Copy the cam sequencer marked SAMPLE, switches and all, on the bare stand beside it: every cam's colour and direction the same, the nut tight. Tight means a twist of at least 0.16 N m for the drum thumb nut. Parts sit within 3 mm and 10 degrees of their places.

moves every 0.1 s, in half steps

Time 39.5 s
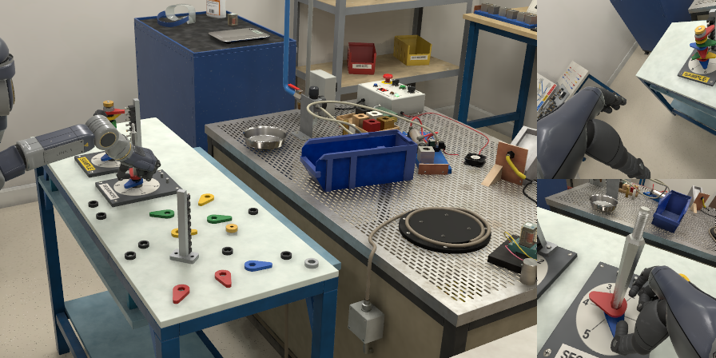C524 R413710711481591536589500546027t516518606i516575608m506544566r490542559l478541554e337676635 L316637700500600500504500400096t515512623i521394624m504394625r487393622l472396602e239595665

R525478416m500500506
R525482403t501504500i501495500m500500506r500499505l501498505
R522486396t501505500e510526449
R518490395i501495500
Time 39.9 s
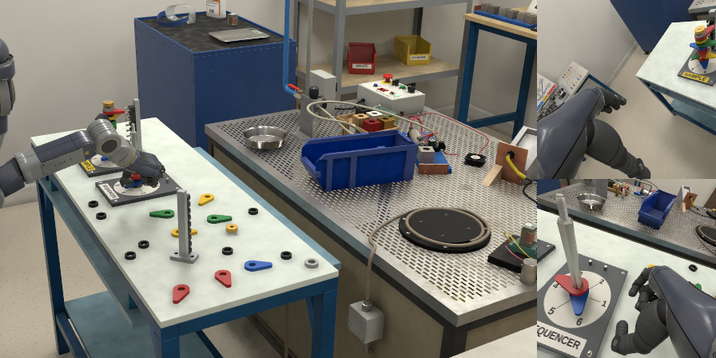C524 R419707691482591536589500546023t517520606i517573608m506543574r490540565l479539559e339682625 L316637699500600500504500400096t515512623i521394624m504394625r487393622l472396602e239595665

R514496396499500502500t500503500i500497500r500500501l500500501
R513498394e502516447
R511502393e487502473
R510506395t500498499i501498499e480494499
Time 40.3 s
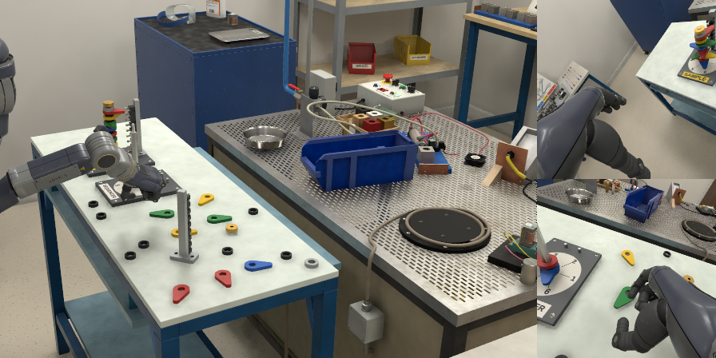C524 R422706669482591536589500546019t517523606i517570608m506543574r490540566l479539560e339685614 L316637699500600500504500400096t515512623i521394624m504394625r487393622l472396602e239595665

R508510394500502500500t500501499i501496498m500500498r500500498l500500499e485494510
R506516396t500499500i500499500m500501500r500500499l501500500e492494514
R505520406t500503500i500498500m500500499r500500499l501500499e501494527
R506524417t500501501i499503501m500500501r500500501l500500501e510492538
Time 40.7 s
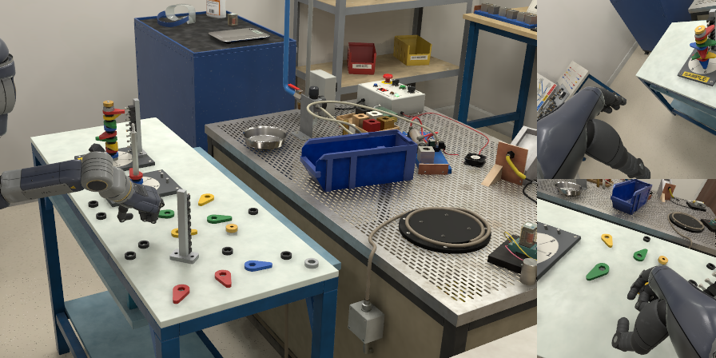C524 R424709647482591537589499545018t517523606i517568607m506544574r490540565l479539559e337683618 L316637700500600500504500400096t515512623i521394624m504394625r487393622l472396602e239595665

R504530441e513492537
R501528465e510492530
R498518483e505496518
Re500498506
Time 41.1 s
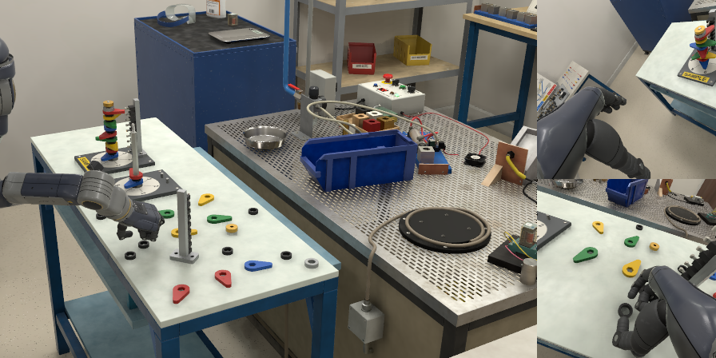C524 R424715638482591537589500545018t517524607i517570608m506544574r490540566l478539560e339682625 L316637700500600500504500400096t515512623i521394624m504394625r487393622l472396602e239595665

hold
hold
R507516504
R513530506
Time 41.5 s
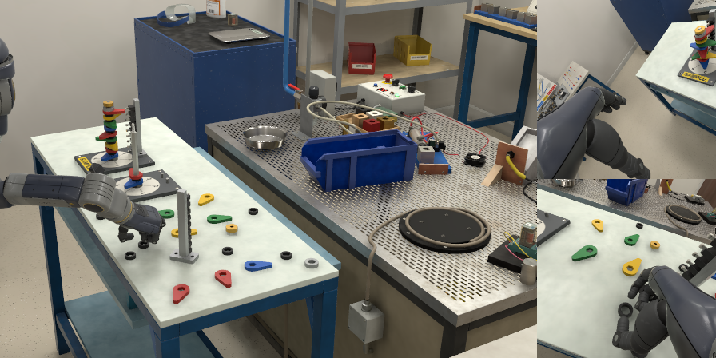C524 R425717639482591536589500545018t517524607i517570608m506544574r490540566l478539560e339682624 L316637699500600500504500400096t515512623i521394624m504394625r487393622l472396602e239595665

R511532505
R506526502
R501516498
R499508498t501504500i501496500
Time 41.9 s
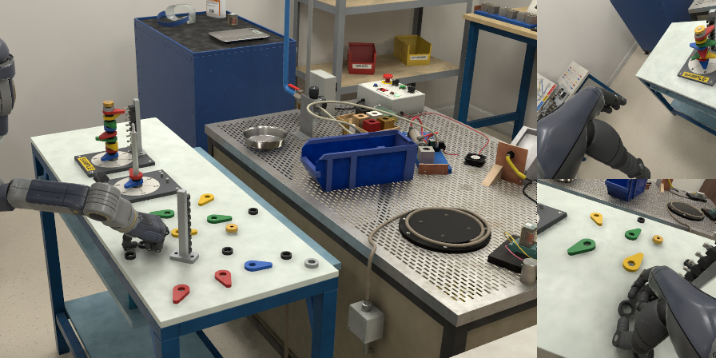C524 R427722639482591536589500545018t517524607i517570608m506544574r490540566l478539560e340682624 L316637700500600500504500400096t515512623i521394624m504394625r487393622l472396602e239595665

R498504499t501505500i501495500
R498502499i501495500
Ri500495500
Rt500497500i500499500
Rt499500499i500497499m500500498r500500498l501500498
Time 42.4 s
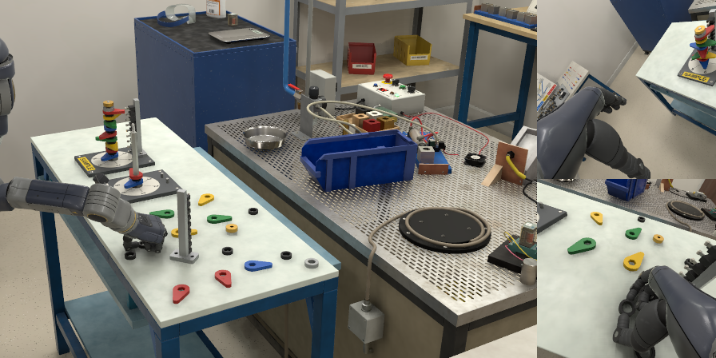C524 R427723640482591536589500545012t518528607i517565608m506544574r490540566l478539560e340682624 L316637700500600500504500400096t515512623i521394624m504394625r487393622l472396602e239595665

Rm500500497r500500497
Rt500503499m500500497l501500497
Rm500500497r500500497l501500497
R501500496i500498499m500500497
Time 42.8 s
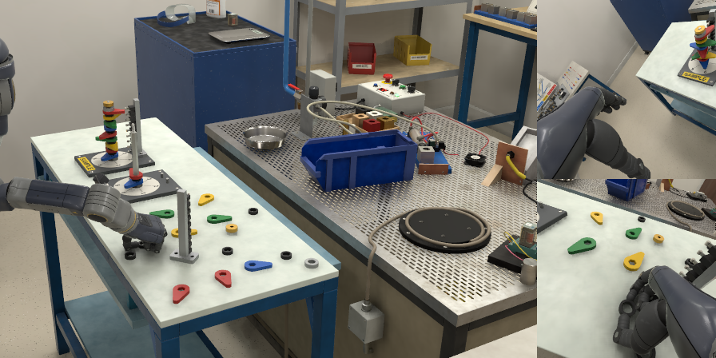C524 R426723640482591536589500545011t517528606i518565608m506544571r490540563l479539557e340682624 L316637700500600500504500400096t515512623i521394624m504394625r487393622l472396602e239595665

Rr500501498l500501498
hold
hold
R500488500
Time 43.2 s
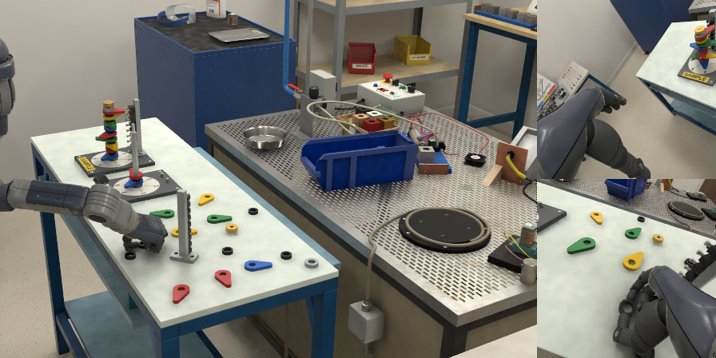C524 R427723639482591536589500545011t518528606i518565608m506544569r490541561l479540555e340682624 L316637700500600500504500400096t515512623i521394624m504394625r487393622l472396602e239595665

R499476504500502500500
R496458514500508500500
R490442528500514500500
R486432550500524500500
